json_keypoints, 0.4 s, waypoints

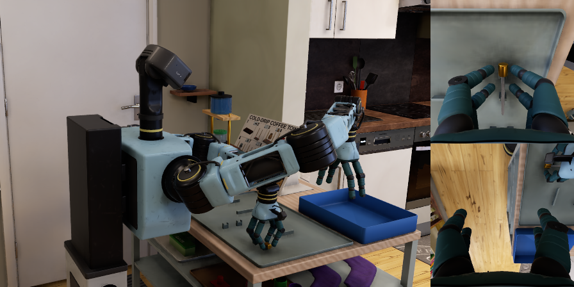R 524 -233 1071, 0 0 -100, 0 100 0, 112, tips 19 -66 131, 19 66 131, -19 66 131, -19 -66 131. L 415 -43 850, 0 0 -100, -100 1 0, 25, tips 19 20 131, 19 -20 131, -19 -21 131, -19 20 131. Base. Camera -466 -1235 1509, 49 84 -23, 87 -50 3
{"right": {"points": [524.5, -233.2, 1190.9, 524.3, -299.0, 1070.9, 524.3, -167.3, 1071.0], "thumb": [18.6, -65.9, 131.1], "index": [18.6, 65.8, 131.2], "middle": [-18.6, 65.8, 131.2], "ring": [-18.6, -65.8, 131.2]}, "left": {"points": [415.3, -42.7, 969.9, 393.2, -42.2, 849.9, 437.8, -42.9, 849.9], "thumb": [18.7, 20.3, 130.9], "index": [18.6, -20.5, 130.6], "middle": [-18.6, -20.5, 131.3], "ring": [-18.6, 20.4, 131.2]}, "base": [0.0, 0.0, 0.000]}

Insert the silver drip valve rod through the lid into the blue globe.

{"right": {"thumb": [18.6, -65.8, 131.2], "index": [18.6, 65.7, 131.2], "middle": [-18.6, 65.7, 131.2], "ring": [-18.6, -65.7, 131.2]}, "left": {"points": [415.2, -41.1, 969.4, 392.8, -40.7, 849.4, 437.8, -41.3, 849.4], "thumb": [18.7, 20.5, 131.7], "index": [18.6, -20.8, 130.7], "middle": [-18.6, -21.0, 130.8], "ring": [-18.6, 20.3, 131.2]}, "base": [0.0, 0.2, 0.000]}
